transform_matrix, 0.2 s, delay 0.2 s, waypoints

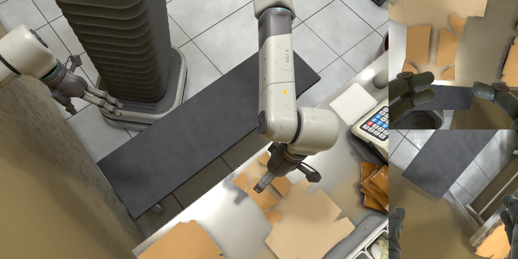R 486 90 150, 13 33 -94, -3 94 33, 126, tips 0 -75 146, 12 74 147, -12 74 147. L 600 566 132, 24 -11 -97, 79 -56 26, 45, tips 0 32 130, 12 -30 130, -12 -30 130. Camera 750 392 869, -32 -4 -95, -13 99 1
right matrix: -0.992 -0.029 0.125 0.486 0.014 0.944 0.329 0.090 -0.128 0.328 -0.936 0.150; gripper: 0.126; thumb: 0.000 -0.075 0.146; index: 0.012 0.074 0.147; middle: -0.012 0.074 0.147
left matrix: 0.571 0.786 0.238 0.600 0.820 -0.563 -0.108 0.566 0.049 0.256 -0.965 0.132; gripper: 0.045; thumb: 0.000 0.032 0.130; index: 0.012 -0.030 0.130; middle: -0.012 -0.030 0.130

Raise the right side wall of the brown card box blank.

right matrix: -0.959 -0.045 0.280 0.471 0.144 0.774 0.617 0.166 -0.245 0.632 -0.735 0.127
left matrix: 0.578 0.780 0.238 0.601 0.814 -0.570 -0.109 0.566 0.051 0.257 -0.965 0.132; index: 0.012 -0.030 0.131; middle: -0.012 -0.030 0.131
